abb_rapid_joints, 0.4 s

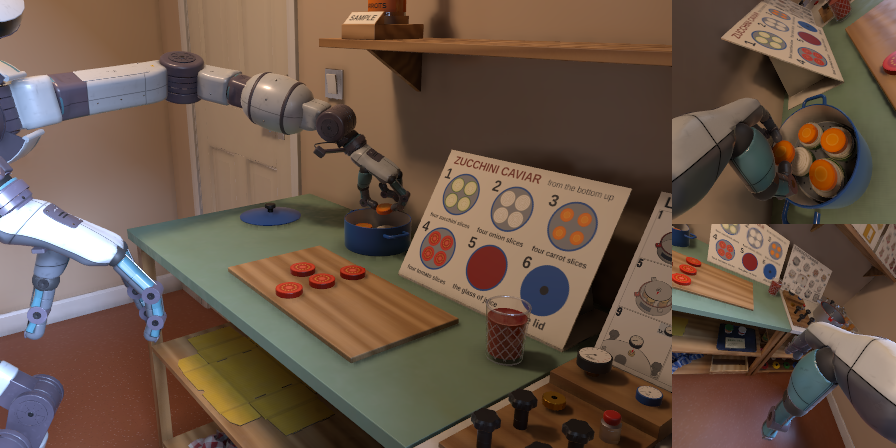R joints 51 135 -39 135 85 -17 40, 490 -491 186, 0 0 -100, 100 0 0, 119, tips 21 -14 152, 30 130 154, 6 130 155. L joints 132 42 -113 72 94 -34 -7, 983 280 83, 17 13 -98, -81 58 -6, 21, tips 24 -29 133, 25 -87 135, 9 -54 84. Torso joints 331. Base. Camera 731 -1199 543, 8 95 -32, 100 -9 0
T_ROB_R: MoveAbsJ [50.5,135.0,-39.3,135.4,85.3,-17.2,39.8], vmax, fine, tool0;
T_ROB_R: g_MoveTo 119.0;
T_ROB_R: Set_thumb [21.3,-13.5,151.9];
T_ROB_R: Set_index [30.0,129.6,153.6];
T_ROB_R: Set_middle [5.7,130.2,154.5];
T_ROB_L: MoveAbsJ [132.3,41.7,-112.9,72.3,93.9,-34.1,-6.6], vmax, fine, tool0;
T_ROB_L: g_MoveTo 21.1;
T_ROB_L: Set_thumb [24.3,-29.3,133.2];
T_ROB_L: Set_index [25.1,-87.0,134.9];
T_ROB_L: Set_middle [8.6,-54.4,84.5];
Set_torso [331.3];
Set_base [0.0,0.0,0.0];

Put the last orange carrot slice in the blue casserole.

T_ROB_R: MoveAbsJ [50.6,135.0,-39.4,135.5,85.2,-17.1,39.9], vmax, fine, tool0;
T_ROB_L: MoveAbsJ [129.4,40.9,-113.5,70.8,93.1,-31.2,-6.6], vmax, fine, tool0;
T_ROB_L: g_MoveTo 18.5;
T_ROB_L: Set_thumb [24.5,-31.3,132.7];
T_ROB_L: Set_index [25.4,-85.1,134.4];
T_ROB_L: Set_middle [8.6,-54.7,84.4];
